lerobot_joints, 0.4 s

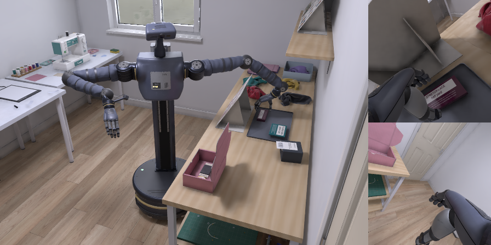R joints 76 82 -86 140 41 -53 59, 449 -245 189, 20 5 -98, 94 26 21, 90, tips 15 -6 125, 21 100 125, 4 99 125, -13 99 122, -28 100 105. L joints 58 104 -127 48 143 -90 167, -22 719 63, 0 0 -100, 41 91 0, 72, tips 15 -3 125, 21 -90 125, 4 -90 126, -13 -90 122, -28 -92 108. Torso joints 661. Base. Camera 1925 80 1085, -87 3 -50, 4 100 -1
{"right_j1.pos": 75.9, "right_j2.pos": 81.8, "right_j3.pos": -85.7, "right_j4.pos": 139.7, "right_j5.pos": 40.8, "right_j6.pos": -52.8, "right_j7.pos": 58.6, "right_grip.pos": 94, "right_thumb_x.pos": 14.8, "right_thumb_y.pos": -5.9, "right_thumb_z.pos": 124.6, "right_index_x.pos": 21.2, "right_index_y.pos": 99.5, "right_index_z.pos": 125.3, "right_middle_x.pos": 3.6, "right_middle_y.pos": 99.2, "right_middle_z.pos": 125.2, "right_ring_x.pos": -12.5, "right_ring_y.pos": 99.4, "right_ring_z.pos": 121.7, "right_little_x.pos": -27.7, "right_little_y.pos": 99.6, "right_little_z.pos": 104.8, "left_j1.pos": 57.9, "left_j2.pos": 104.4, "left_j3.pos": -126.6, "left_j4.pos": 47.7, "left_j5.pos": 142.8, "left_j6.pos": -89.8, "left_j7.pos": 167.0, "left_grip.pos": 75, "left_thumb_x.pos": 14.6, "left_thumb_y.pos": -3.2, "left_thumb_z.pos": 124.5, "left_index_x.pos": 21.2, "left_index_y.pos": -90.1, "left_index_z.pos": 125.4, "left_middle_x.pos": 4.0, "left_middle_y.pos": -89.8, "left_middle_z.pos": 125.5, "left_ring_x.pos": -12.6, "left_ring_y.pos": -90.4, "left_ring_z.pos": 121.6, "left_little_x.pos": -27.5, "left_little_y.pos": -92.5, "left_little_z.pos": 108.0, "t1.pos": 661.3, "forward.pos": 0.0, "left.pos": 0.0, "turn_left.pos": 0.0}

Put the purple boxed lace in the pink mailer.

{"right_j1.pos": 75.8, "right_j2.pos": 81.9, "right_j3.pos": -85.7, "right_j4.pos": 139.7, "right_j5.pos": 40.8, "right_j6.pos": -52.7, "right_j7.pos": 58.5, "right_grip.pos": 94, "right_thumb_x.pos": 14.9, "right_thumb_y.pos": -5.8, "right_thumb_z.pos": 124.7, "right_index_x.pos": 21.2, "right_index_y.pos": 99.6, "right_index_z.pos": 125.2, "right_middle_x.pos": 3.7, "right_middle_y.pos": 99.3, "right_middle_z.pos": 125.2, "right_ring_x.pos": -12.5, "right_ring_y.pos": 99.6, "right_ring_z.pos": 121.7, "right_little_x.pos": -28.3, "right_little_y.pos": 99.7, "right_little_z.pos": 104.6, "left_j1.pos": 62.9, "left_j2.pos": 98.5, "left_j3.pos": -142.1, "left_j4.pos": 42.9, "left_j5.pos": 152.7, "left_j6.pos": -87.0, "left_j7.pos": 162.8, "left_grip.pos": 75, "left_thumb_x.pos": 14.6, "left_thumb_y.pos": -2.6, "left_thumb_z.pos": 124.5, "left_index_x.pos": 21.4, "left_index_y.pos": -89.8, "left_index_z.pos": 125.4, "left_middle_x.pos": 4.1, "left_middle_y.pos": -90.0, "left_middle_z.pos": 125.6, "left_ring_x.pos": -12.6, "left_ring_y.pos": -90.8, "left_ring_z.pos": 121.5, "left_little_x.pos": -27.5, "left_little_y.pos": -92.6, "left_little_z.pos": 108.1, "t1.pos": 661.3, "forward.pos": 0.0, "left.pos": 0.0, "turn_left.pos": 0.0}
